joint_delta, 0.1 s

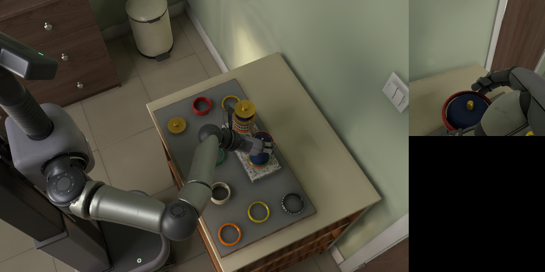R joints 96 46 69 104 30 69 -30, 619 -144 981, 59 31 -75, 53 -85 7, 62, tips 12 2 104, 19 74 106, 5 78 105, -8 35 50. Torso joints 803. Base. Camera 272 -633 2117, 15 45 -88, 92 -39 -5

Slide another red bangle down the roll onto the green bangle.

R458482479473452480543485t500505500i500500500m500495500r500500500 B500500500
